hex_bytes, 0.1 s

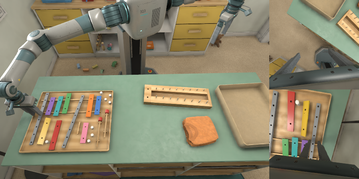R -587 823 407, -1 100 4, -100 0 -1, 30. L 531 631 847, 0 100 0, -73 0 -68, 128. Base. Camera 1658, -1 82 57, 100 1 0

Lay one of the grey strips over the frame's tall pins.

81080082F800800800C47800800800800800800000800800800
